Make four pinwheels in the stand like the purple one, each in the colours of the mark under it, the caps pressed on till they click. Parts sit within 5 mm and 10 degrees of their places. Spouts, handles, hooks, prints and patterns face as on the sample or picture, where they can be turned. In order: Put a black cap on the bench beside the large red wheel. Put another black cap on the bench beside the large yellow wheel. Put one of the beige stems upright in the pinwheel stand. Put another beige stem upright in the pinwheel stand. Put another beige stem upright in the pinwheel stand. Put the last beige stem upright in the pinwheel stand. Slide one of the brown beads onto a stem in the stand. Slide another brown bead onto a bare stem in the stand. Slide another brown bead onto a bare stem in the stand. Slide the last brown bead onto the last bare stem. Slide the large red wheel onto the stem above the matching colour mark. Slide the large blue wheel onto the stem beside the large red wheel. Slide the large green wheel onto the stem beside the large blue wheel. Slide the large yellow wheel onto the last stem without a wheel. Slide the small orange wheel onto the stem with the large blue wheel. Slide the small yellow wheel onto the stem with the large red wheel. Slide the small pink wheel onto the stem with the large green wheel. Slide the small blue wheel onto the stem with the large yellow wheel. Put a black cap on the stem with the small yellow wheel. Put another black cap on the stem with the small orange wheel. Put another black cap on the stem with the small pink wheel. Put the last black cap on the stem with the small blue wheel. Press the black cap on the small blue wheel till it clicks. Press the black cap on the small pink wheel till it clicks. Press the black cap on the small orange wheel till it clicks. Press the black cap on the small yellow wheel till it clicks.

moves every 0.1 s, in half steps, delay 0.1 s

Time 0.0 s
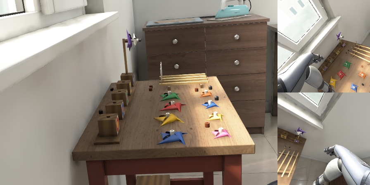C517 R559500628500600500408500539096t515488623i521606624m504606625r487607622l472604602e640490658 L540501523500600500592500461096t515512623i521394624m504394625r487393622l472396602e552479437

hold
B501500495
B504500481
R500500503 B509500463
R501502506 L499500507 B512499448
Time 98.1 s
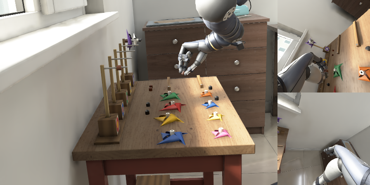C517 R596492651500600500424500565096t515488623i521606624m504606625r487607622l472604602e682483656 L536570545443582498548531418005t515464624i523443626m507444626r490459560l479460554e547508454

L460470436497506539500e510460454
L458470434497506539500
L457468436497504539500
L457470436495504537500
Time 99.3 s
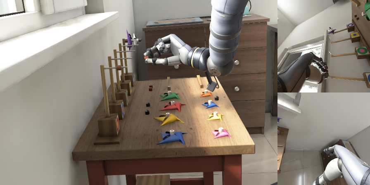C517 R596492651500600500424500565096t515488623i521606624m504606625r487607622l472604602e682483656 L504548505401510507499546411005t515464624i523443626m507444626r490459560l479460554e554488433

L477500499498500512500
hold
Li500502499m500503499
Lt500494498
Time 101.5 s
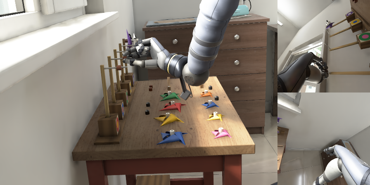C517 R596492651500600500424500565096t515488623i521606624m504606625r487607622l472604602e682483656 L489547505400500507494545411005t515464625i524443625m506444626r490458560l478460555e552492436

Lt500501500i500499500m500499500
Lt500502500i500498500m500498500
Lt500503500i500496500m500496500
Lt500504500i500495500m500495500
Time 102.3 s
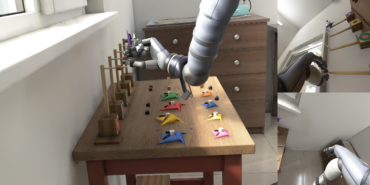C517 R596492651500600500424500565096t515488623i521606624m504606625r487607622l472604602e682483656 L489548505400500507494545411018t515470625i524436625m506437626r490458561l478460556e552492436

hold
Lr500500502
L506500499
L527500499501500496500
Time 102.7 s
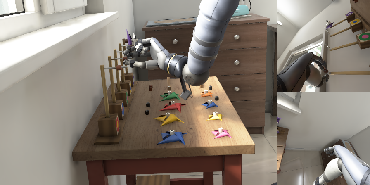C517 R596492651500600500424500565096t515488623i521606624m504606625r487607622l472604602e682483656 L489548505400500507494545411020t515471624i524436625m506435625r490460565l479461559e552492436

L552500499502498488500t500499500
L564502514504494480500
L563506531506490471500e497494500
L546514548507490467500
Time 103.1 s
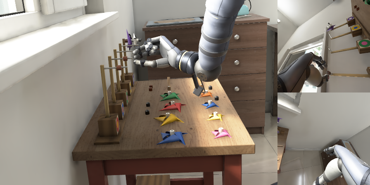C517 R596492651500600500424500565096t515488623i521606624m504606625r487607622l472604602e682483656 L497548505400506505498547412020t515471624i524436625m506435625r490460566l479461559e553490434

L524518559508490465500
L512520564508490465500
L508520566508490465500
L507520568508490465500
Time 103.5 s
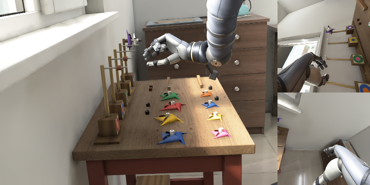C517 R596492651500600500424500565096t515488623i521606624m504606625r487607622l472604602e682483656 L506553517406534498520549415020t515470624i524436625m506435625r490460566l479461559e551493438

L504520568508490465500
L500522570509490464500
L497524570509490464500
L495522569508490465500e478520552
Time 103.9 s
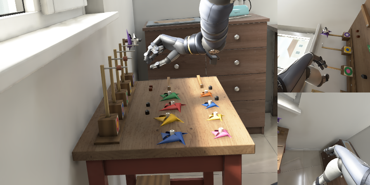C517 R596492651500600500424500565096t515488623i521606624m504606625r487607622l472604602e682483656 L507558530417555494537547420020t515470624i524436625m506435625r490460566l479461559e547500446

L495522569508490465500
L495524569508492465500
L495524569508490465500
L494524567509490464500
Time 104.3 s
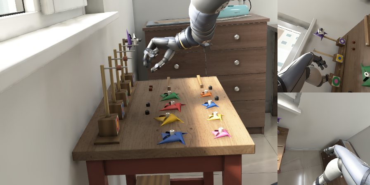C517 R596492651500600500424500565096t515488623i521606624m504606625r487607622l472604602e682483656 L507564546435576492555539426020t515470624i524436625m506435625r490460566l479461559e543505458

L494526567509490464500
L494528567508490465500
L493526565508490465500
L493528562508490465500e493506559
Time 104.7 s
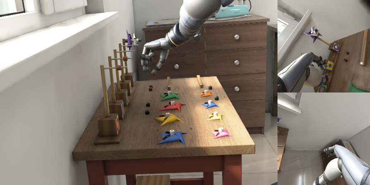C517 R596492651500600500424500565096t515488623i521606624m504606625r487607622l472604602e682483656 L506570561459591493569527433020t515470624i524436625m506435625r490460566l479461559e541509472

L493530559508490465500e493502559
L494534552508492468500
L494534542509492471500
L494528526506494477500
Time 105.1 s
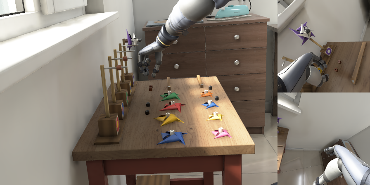C517 R596492651500600500424500565096t515488623i521606624m504606625r487607622l472604602e682483656 L506579576487599497580508440020t515470624i524436625m506435625r490460566l479461559e540511484

L497520510504496485500
L500510503
hold
L500500500
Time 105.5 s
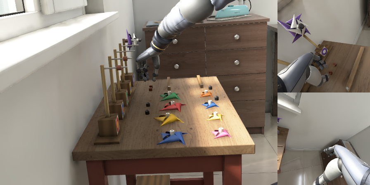C517 R596492651500600500424500565096t515488623i521606624m504606625r487607622l472604602e682483656 L506583580500600500582500443020t515470624i524436625m506435625r490460566l479461559e540512489

hold
hold
hold
L501514498
L500528500498498499500
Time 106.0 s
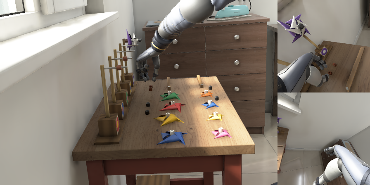C517 R596492651500600500424500565096t515488623i521606624m504606625r487607622l472604602e682483656 L506584580499600500582501443020t515470624i524436625m506435625r490460566l479461559e540512489

L500536500
L498536499
L501530498
L501520498
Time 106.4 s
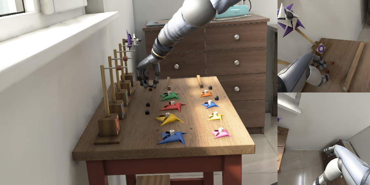C517 R596492651500600500424500565096t515488623i521606624m504606625r487607622l472604602e682483656 L506591579500600499583499444020t515470624i524436625m506435625r490460566l479461559e542515491

L501512498
L500504500
hold
Lt500497500i500504500m500504500
Lt500496500m500505500
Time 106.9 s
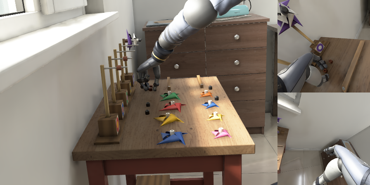C517 R596492651500600500424500565096t515488623i521606624m504606625r487607622l472604602e682483656 L506593579500600499583500444019t515470624i524436625m506435625r490460566l479461559e543517492

Li500505500
Lt500497500i500505500m500505500
Lt500497500i500505500m500505500
Lt500497500i500505500m500505500
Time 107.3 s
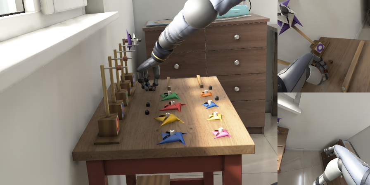C517 R596492651500600500424500565096t515488623i521606624m504606625r487607622l472604602e682483656 L506593579500600500583500444010t515466624i524442626m506441625r490460566l479461559e543517492

Lt500501500i500506500m501503500
Lt500498499i499502499m500501499
Lt501494498i499502498m500502498r500499498l500499498
Li499500499m500501499r500500497l500500497
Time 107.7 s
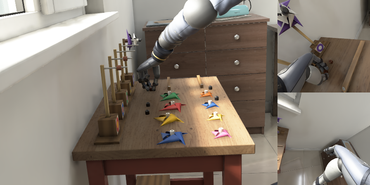C517 R596492651500600500424500565096t515488623i521606624m504606625r487607622l472604602e682483656 L506593579500600500583500444007t515467624i524445626m506444626r490460566l479461559e543517492

Lt501493498i500502499m500502499
Lt500494499r500500497l500500498
Ll500499498
Lt500495499i499503499r499499498
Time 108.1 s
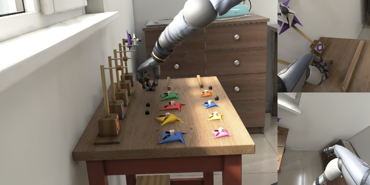C517 R596492651500600500424500565096t515488623i521606624m504606625r487607622l472604602e682483656 L506593579500600499583500444005t515465624i524444625m506444625r491460562l479461557e543517492

hold
L500498500r500499498l500499498
L501482498500502510500
L503460497499504520500
L506450487497504529500
